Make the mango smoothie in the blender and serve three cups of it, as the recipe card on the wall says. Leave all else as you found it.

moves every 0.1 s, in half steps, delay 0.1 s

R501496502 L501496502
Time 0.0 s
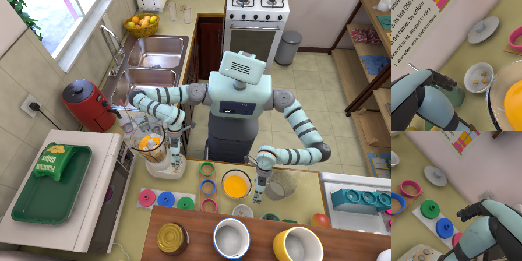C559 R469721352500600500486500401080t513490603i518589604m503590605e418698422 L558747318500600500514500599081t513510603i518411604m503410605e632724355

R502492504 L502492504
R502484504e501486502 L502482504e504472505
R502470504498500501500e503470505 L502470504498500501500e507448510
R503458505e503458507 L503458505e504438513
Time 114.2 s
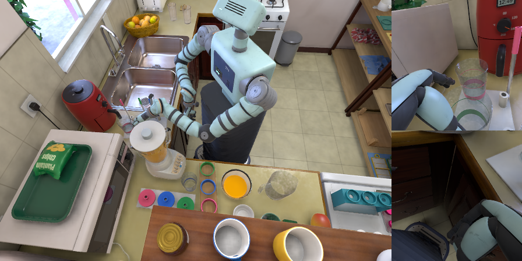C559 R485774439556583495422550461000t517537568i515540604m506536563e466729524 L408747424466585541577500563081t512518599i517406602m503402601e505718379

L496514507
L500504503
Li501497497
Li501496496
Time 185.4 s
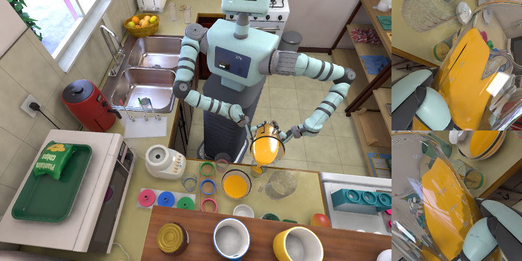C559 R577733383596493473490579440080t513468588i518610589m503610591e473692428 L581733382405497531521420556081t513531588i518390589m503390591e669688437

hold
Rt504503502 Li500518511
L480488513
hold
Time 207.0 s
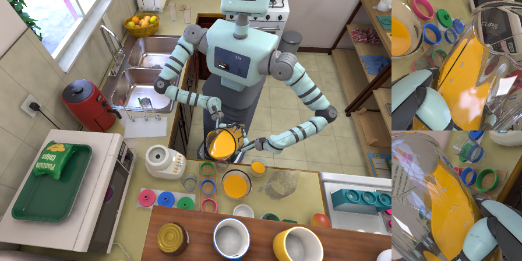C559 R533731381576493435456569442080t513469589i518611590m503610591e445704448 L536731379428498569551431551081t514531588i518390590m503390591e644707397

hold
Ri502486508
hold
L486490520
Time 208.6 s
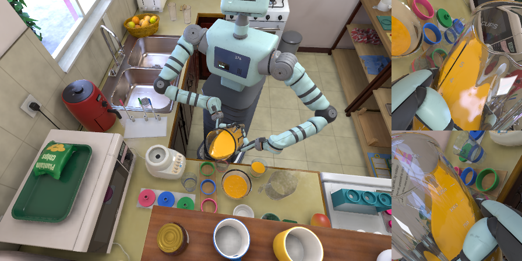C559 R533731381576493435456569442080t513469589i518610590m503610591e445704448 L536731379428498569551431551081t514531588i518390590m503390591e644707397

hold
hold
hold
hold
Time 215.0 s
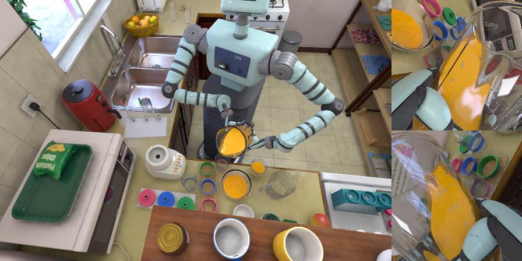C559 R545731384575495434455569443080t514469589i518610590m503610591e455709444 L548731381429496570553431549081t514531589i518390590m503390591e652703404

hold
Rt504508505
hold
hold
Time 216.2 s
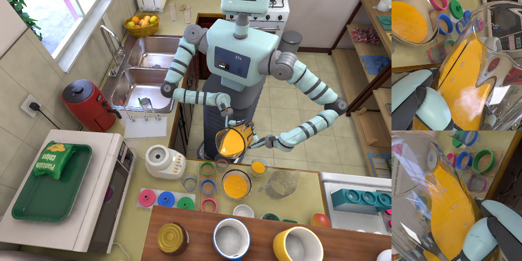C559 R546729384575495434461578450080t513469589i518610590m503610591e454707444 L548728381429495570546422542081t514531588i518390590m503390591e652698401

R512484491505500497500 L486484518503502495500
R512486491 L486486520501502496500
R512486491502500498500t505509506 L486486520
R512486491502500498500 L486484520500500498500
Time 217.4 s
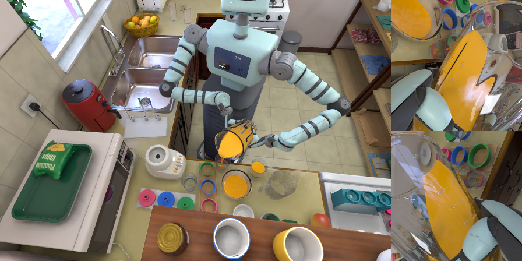C559 R545726384574494433468584457080t514469589i518610590m503610591e452705443 L548726381429495570541416536081t515531589i518390590m503390591e652693397

R512486491502500500500 L486484518
R510486491502500500500 L486486518500502498500
R510486490502500500500 L486486518500502498500
R510486490502500500500 L486486518500502498500i501518510
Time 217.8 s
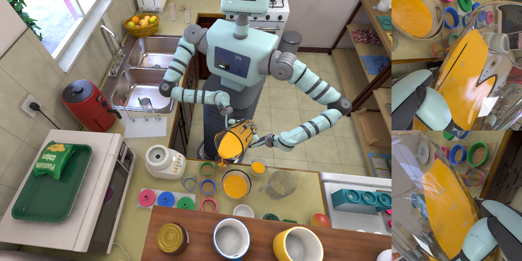C559 R545725384574494433469586459080t515469589i518610590m503610591e452705443 L548725381428495570539414534081t515531589i518390590m503390591e652692396

L486486518500502498500
R512488491500500500500 L486486518500500498500
hold
R510488491
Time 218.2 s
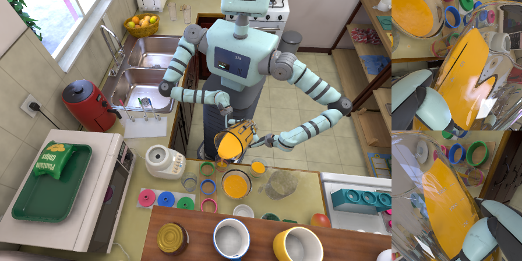C559 R545725383574494433470586460080t515469589i518610590m503610591e452704443 L548725381428495569538413533081t515531588i518390590m503390591e652691396

L486486520
R512488491500500500500 L486486520498502498500
Ri501485508
hold
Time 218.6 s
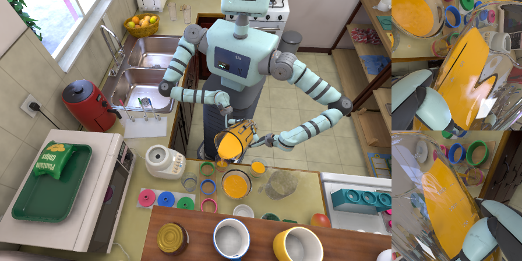C559 R545725383574494433471587460080t515469589i518610590m503610591e452704443 L548724381428495569537413533081t515531588i518390590m503390591e652691396

R510490491500500502500
L486488518500502500500
Ri501486509
hold
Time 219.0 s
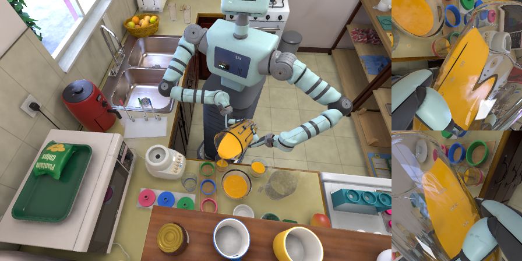C559 R545725383574494433471587460080t515469589i518610589m503610591e452704443 L548724381428495570537413532081t515531589i518390590m503390591e651691395

R510488491500500500500
hold
L486488520498500498500
hold
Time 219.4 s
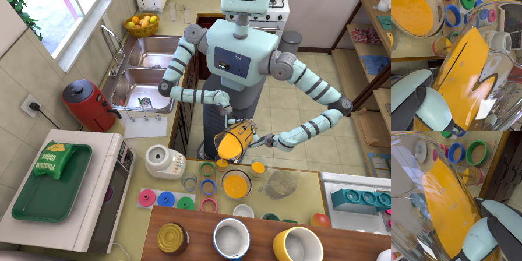C559 R545724383574494433471587461080t515469589i518610589m503610591e451703443 L548724381428495570537413532081t516531588i518390590m503390591e651691395

hold
L486488518i500517510
hold
hold
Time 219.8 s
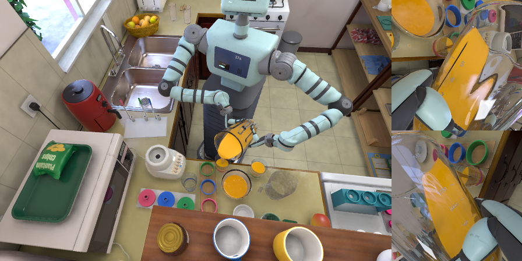C559 R545724383574494433471587461080t515469589i518610589m503610591e451703443 L548724381428495569536413532081t515531588i518390590m503390591e651690395

R512490491500500500500i501485509 L488488519500502500500
hold
R511490493500500502500 L486488520
Ri501484510
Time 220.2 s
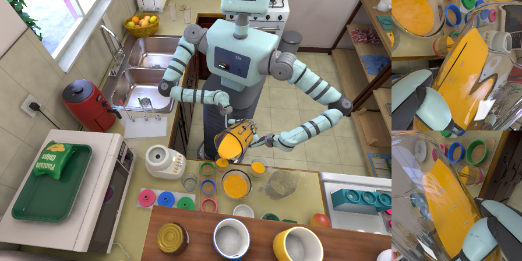C559 R545724383574494433472588461080t515469589i518610589m503610591e451703443 L548724381428495569536412531081t515531589i518390589m503390591e651690395

Li500518510
hold
hold
R512490491
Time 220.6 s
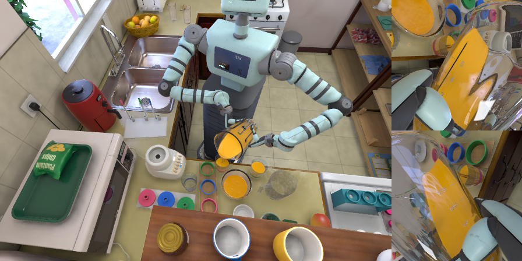C559 R545724383574495433472588461080t515469589i518610590m503610591e451703443 L548724381428495569536412531081t515531589i518390589m503390591e651690395

hold
Rt504508505
hold
Ri502484509
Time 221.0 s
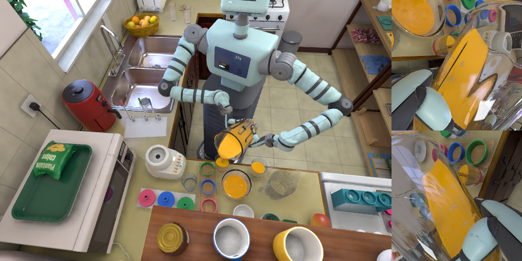C559 R545724383574495433472588461080t515469589i518610590m503610591e451703442 L548724381428495569536412531081t515531589i518390590m503390591e651690395

hold
hold
hold
hold
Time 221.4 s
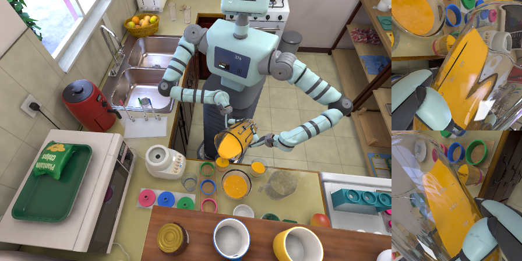C559 R545724383574495433472588461080t515469589i518610590m503610591e451703442 L548724381428495569536412531081t516531589i518390590m503390591e651690395

R513496493493500506500 L488494519493500504500
R513504495488500511500 L488502521486500509500
R513510495483500516500 L489508523481502515500
R515510494480500519500 L488510521479502517500
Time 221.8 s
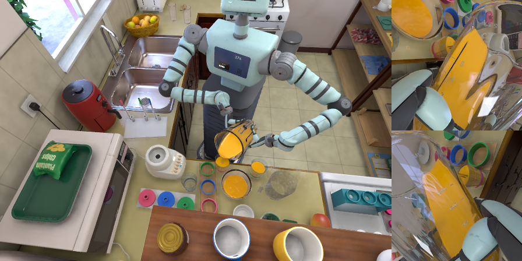C559 R545726384574494434468584457080t515469589i518610590m503610591e452704443 L548726381428495569540416536081t516531589i517390590m503390591e652692397

R513504493 L488504521486500511500
R513496493495500505500i501485510 Li501518510
hold
hold
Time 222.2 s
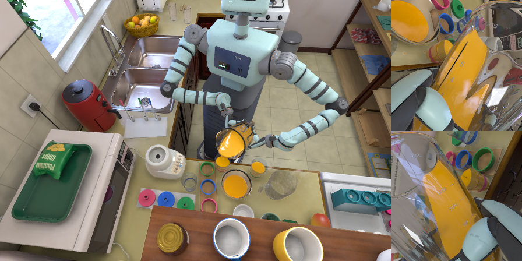C559 R546728384575495434462578450080t515469589i518610590m503610591e454706443 L549728382428495569546422542081t515531589i518390590m503390591e653697400

hold
hold
hold
Ri501484509
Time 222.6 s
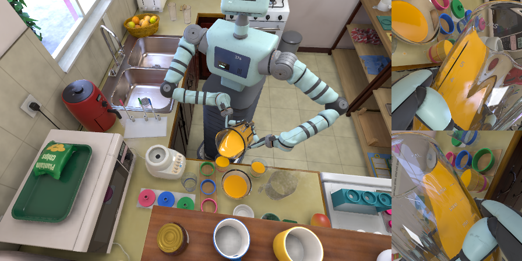C559 R545729384575495434462578450080t515469589i518610590m503610591e454706443 L548728381428496569546422542081t515531589i518390590m503390591e653697400

hold
hold
hold
hold
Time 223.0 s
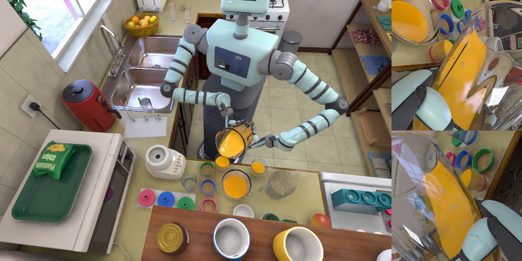C559 R546729384575495434462578450080t515469589i518610590m503610591e454706443 L549728382428496569546422542081t515531589i518390590m503390591e653697400

hold
Ri501485509
hold
hold
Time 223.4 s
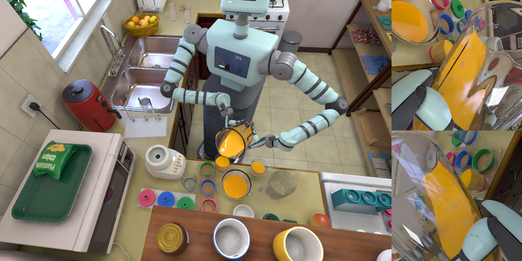C559 R546729384575495434462578450080t515469589i518610590m503610591e454706443 L549728382428496569546422542081t515531589i518390590m503390591e653697400

R501488487 L477488516
R488486484500496500500 L464486512498498500500i500517510
R466484477500490500500 L442484505498490500500
R442482470498484502500e448440506 L418482498498484498500
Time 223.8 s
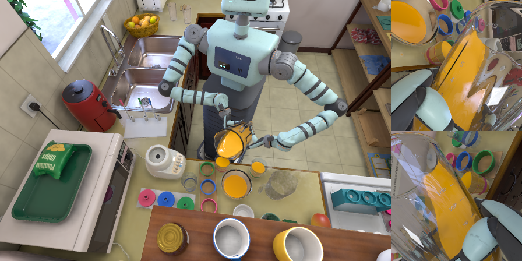C559 R542728383576495436463578450080t515469589i518610590m503610591e451705444 L545728381427495568545422543081t515531589i518390590m503390591e651698399

R424480466498480502500e440430514 L402480494498482498500
R418478463500478500500 L393478492498480500500
R417482462500478500500 L393484490496480501500
R422488463498478502500i501485509 L395488489496480499500
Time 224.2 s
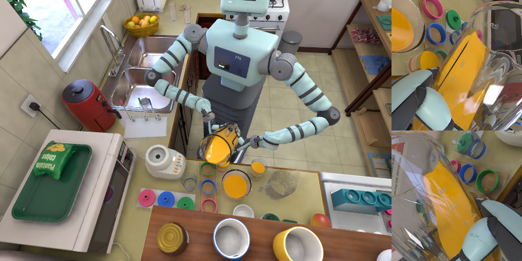C559 R523726377585494447471578445080t515469589i518610590m503610591e436692450 L526726375418495557538422549081t515531589i518390590m503390591e642701390

R424496462498478502500 L397496489498478498500e417526453
R424504462498478502500 L396504485498478500500e409552472
R426508464498478502500i502485508 L396506485498480500500
R430508465500480502500 L398506484498480500500
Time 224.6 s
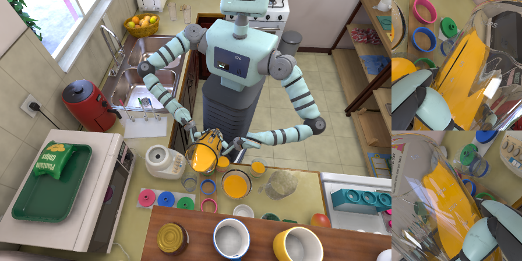C559 R505728371591494459479578441080t515469589i517610590m503610591e428683455 L509728370411496545531422554081t515531589i518390590m503390591e627707381

R446504471500484502500 L413504489498484500500
R471500480498488502500 L438498498498490498500
R496494491 L462492505498494498500
R514490497i502486509
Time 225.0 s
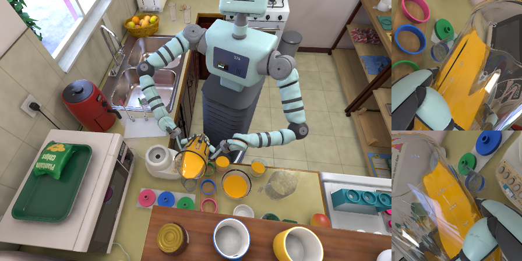C559 R488732365596494471486578439080t515469589i518610589m503610591e428682455 L492732364406496534524422557081t516531589i519390590m503390591e612716381

hold
Li499517509
hold
Rt503508505
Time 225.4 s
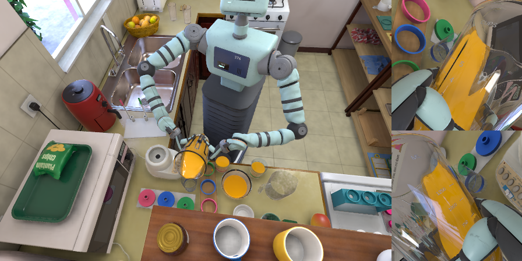C559 R488732365596495471486578439080t515469589i518610589m503610591e428682455 L493732364406496533524422558081t516531589i518390590m503390591e611717382

Li499516509
L484486510
hold
hold
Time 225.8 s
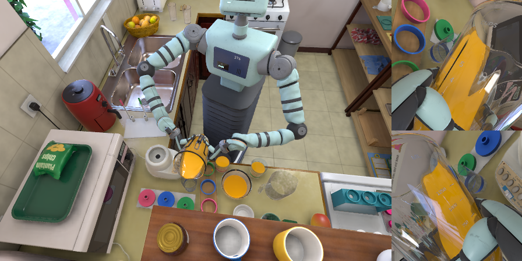C559 R488732365596495471486578439080t514469589i518610589m503610591e429682455 L492732364406496533524422558081t515531589i518390590m503390591e611717382

R522486499502500500500 L486484509502500498500
R522482497508500498500 L486480509507502496500
R522478497512500497500 L486476509511502495500i499515509
R521478495514502497500 L487474507513502495500
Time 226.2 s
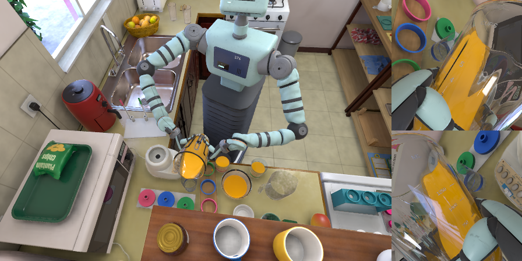C559 R488731365595494470487581443080t514469589i518610589m503610591e429681455 L492731364406496534523419554081t515531589i518390590m503390591e611716381

R521478495512500497500 L485476507511504495500
R520482497508500498500 L486480509507502496500
R520484497504500499500i502485509 L486482509503500497500
L484482510502502498500
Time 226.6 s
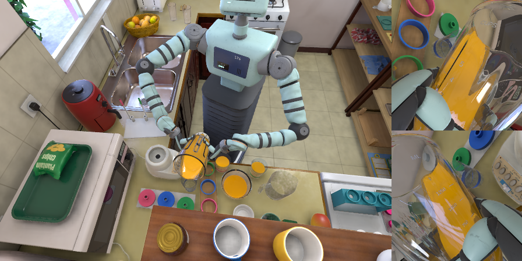C559 R488729364595494469489586449080t514469589i518610589m503610591e429676453 L493729364406496534521415548081t516531589i518390590m503390591e611713378

R520486499502498502500 L484484510502502498500
R520486497 L484484512502500500500
R520484497502500500500 L486484511504500499500
R520484497502500500500 L486484509
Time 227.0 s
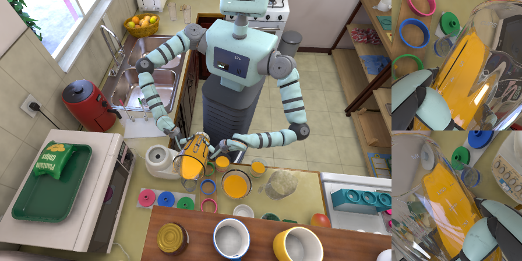C559 R488728364595494469490587452080t514469589i518610589m503610591e430675452 L493728363406496534520413545081t516531589i518390590m503390591e611712378

R520486497502498502500 L484484510502502498500
R520486497502498502500 L484484510502502498500
R520486497502500500500t504507505 L486482509502500500500i500516509
R520486497502500500500 L486482509502500500500t502493505
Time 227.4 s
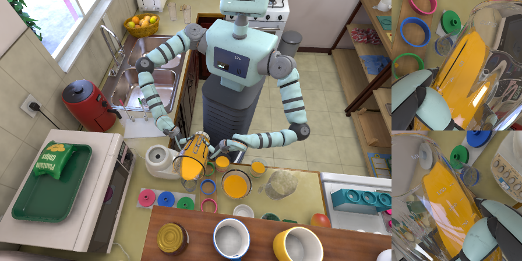C559 R488728364595494469491588454080t515469589i518610589m503610591e430673451 L492728363406496534519412543081t516531589i518390590m503390591e610711377

R520486497 L484484510502502498500t503493504
R520486497502498502500 L484484510502502498500
R520486497 L486484509502500500500
R520486497502500500500 L486484509502500500500t501493505
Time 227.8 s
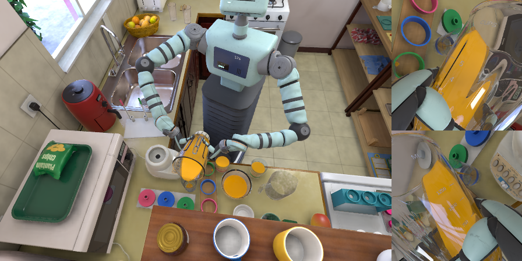C559 R488727364595494468491589456080t515469589i518610590m503610591e430672451 L492727363406496534519411541081t516531588i518390590m503390591e610710376

R520486499502500500500 L486484509502500498500i500515509
R520486499502498500500 L484484510502500498500
R520486497502498502500i501485510 L484484510502502500500
R520486497502500502500 L486484509502502500500
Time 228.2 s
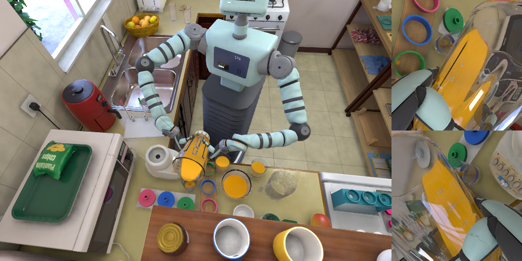C559 R488726364595493469492591458080t515469589i518610589m503610591e431671450 L492726363406496534518409538081t516531589i518390590m503390591e610709376

R520486497502500500500 L486484509502500500500t502494504
R520484497502498500500i501485509 L484484510502500498500
L484484510
L486484509500502500500
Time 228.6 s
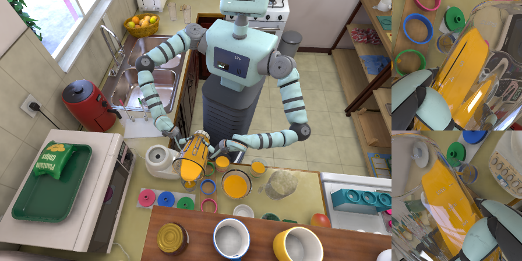C559 R488726363595494468493592461080t516469589i518610590m503610591e431670450 L492726362406496534517408536081t516531589i518390590m503390591e609709375

R520488499500500500500
hold
R520488497
R520486497500498502500 L484486510500500500500
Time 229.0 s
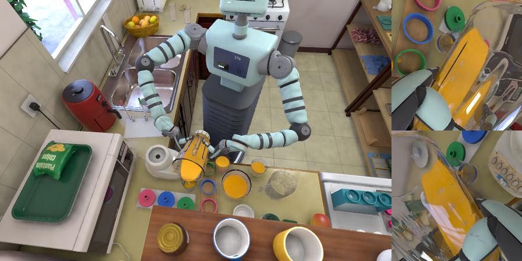C559 R488726363594494468493592461080t516469589i518610590m503610591e431669449 L492725362406496534517408535081t516531589i518390590m503390591e609708375

Rt502507505
Lt501494504
Ri501485508
R520488499500500500500
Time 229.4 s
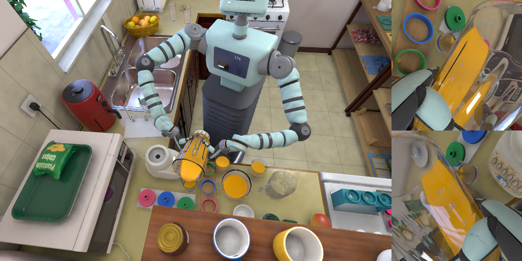C559 R488725363595494468493592462080t515469589i518610590m503610591e432669449 L492725362406495533517408534081t516531588i518390590m503390591e609708375

Rt502507505i501486508 L484486512500502500500
Lt501495504
R520488497500498500500 L486486509
hold
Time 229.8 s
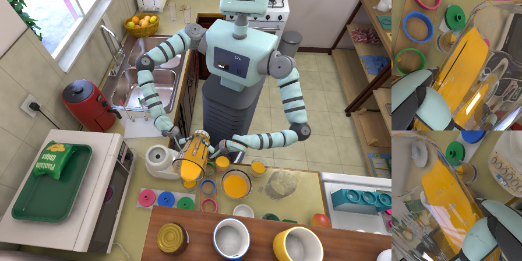C559 R488725363594494468493592463080t515469590i518610590m503610591e431669449 L492725362406495534517407534081t516531588i518390590m503390591e609708375

Rt502507504 L486486509500500498500
R518488500
R518488500500500502500 L484484512i499515508
Lt500494503
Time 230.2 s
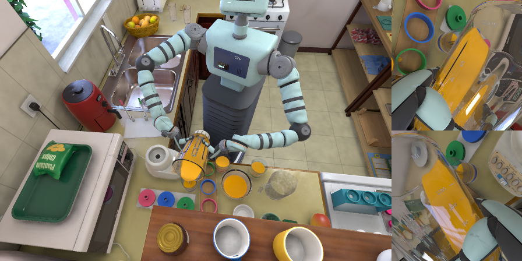C559 R488725363595494468494593463080t515469589i517610590m503610591e432669449 L492725362406496533516407533081t516531589i518390590m503390591e609708375

R518488500500498500500
Rt503508505i502486508 L486486509500502500500t500494504
hold
Lt502495504
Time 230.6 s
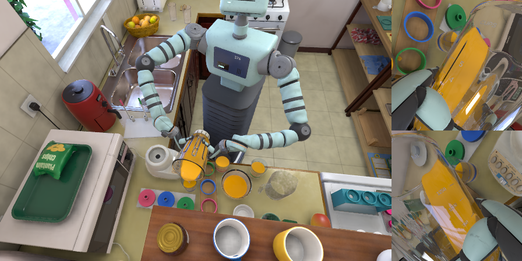C559 R488725363595494468494593464080t514469589i518610589m503610591e432668449 L492725362406495534516407532081t515531588i518390589m503390591e609707374

L486488509498500500500
hold
Rt503507505i501486509 L486486511i500515509
hold
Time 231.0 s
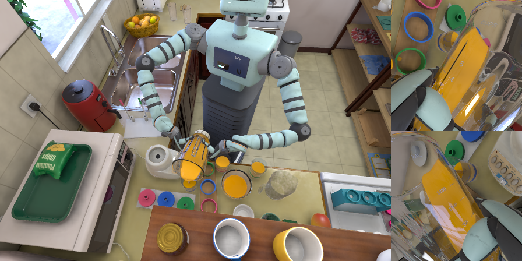C559 R488725363595494468494593464080t515469589i518610589m503610591e432668449 L492725362406495534516407532081t516531589i518390589m503390591e609708374

hold
hold
hold
hold
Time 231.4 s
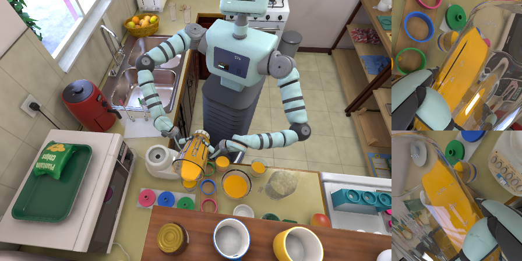C559 R488725363595494468494593464080t515469589i518610589m503610591e432668449 L492725362406495534516407532081t516531589i518390589m503390591e609708374

hold
hold
hold
hold
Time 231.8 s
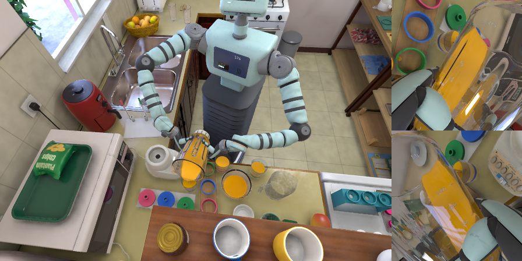C559 R488725363595494468494593464080t515469589i518610590m503610591e432668449 L492725362406495534516407532081t516531589i518390589m503390591e609707374

hold
hold
hold
Li499515510
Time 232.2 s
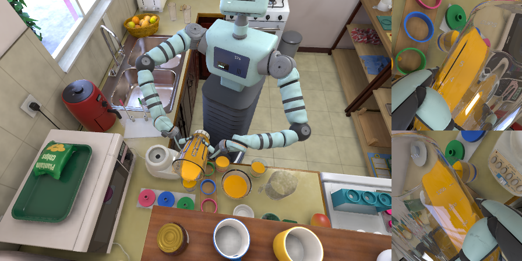C559 R488725363595494468494593464080t515469589i518610590m503610591e432668449 L492725362406495534516407532081t516531589i518390589m503390591e609707374

hold
hold
R521496501491500504500 L487494513490500502500
R522504505481500506500 L488502517481502506500
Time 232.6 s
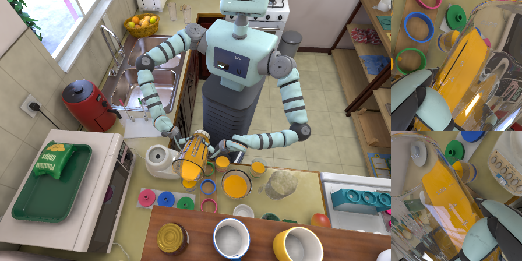C559 R488725363595494468493593463080t515469589i518610590m503610591e432668449 L492725362406496533516407533081t516531589i517390590m503390591e609707374

R520510508477500507500 L488506519477502507500i500515509
R520508506477498507500 L486506518477500507500
R519502504485498506500 L485500516484500504500
hold
